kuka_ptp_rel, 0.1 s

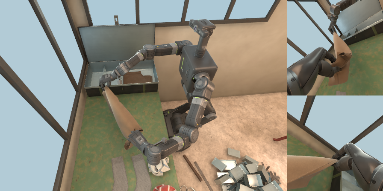R joints 96 -9 -85 42 47 -64 58, 694 87 1099, 26 0 -97, 97 1 26, 0, tips 15 39 125, 22 51 126, 5 51 126, -12 47 122, -28 49 109. L joints 41 50 8 63 98 -97 -65, 497 459 1042, 25 -40 -88, -48 74 -47, 4, tips 15 -36 124, 22 -54 126, 10 -56 128, -13 -47 122, -27 -49 109. Torso joints 322. Base. Camera 489 870 1933, -7 -64 -77, -99 11 0

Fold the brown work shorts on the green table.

R: PTP_REL {A1 -0.31, A2 0.01, A3 -0.13, A4 0.06, A5 -0.24, A6 0.19, A7 0.24}
L: PTP_REL {A1 -0.37, A2 -0.12, A3 0.10, A4 -0.05, A5 -0.03, A6 0.16, A7 -0.34}
L: GRIP(0.0)
